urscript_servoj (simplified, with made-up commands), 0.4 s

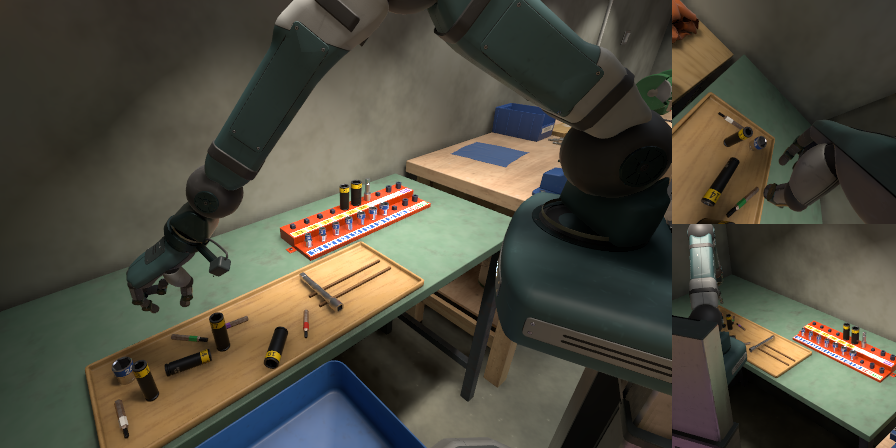R joints -27 46 95 -1 -23, 626 296 147, 17 -17 -97, 70 71 0, 19, tips 15 23 124, 15 71 126, 7 44 74. Torso joints 758. Base. Camera 147 557 554, 44 -75 -49, -87 -49 -3
servoj([-0.4797, 0.8098, 1.6637, -0.0139, -0.3932])
rq_move(204)
set_thumb([0.015, 0.023, 0.124])
set_index([0.015, 0.071, 0.126])
set_middle([0.007, 0.044, 0.074])
set_torso([0.758])
set_base([0.000, 0.000, 0.0000])

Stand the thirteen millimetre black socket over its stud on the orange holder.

servoj([-0.5706, 0.9114, 1.5260, 0.0230, -0.3716])
rq_move(205)
set_base([0.000, 0.000, 0.0006])
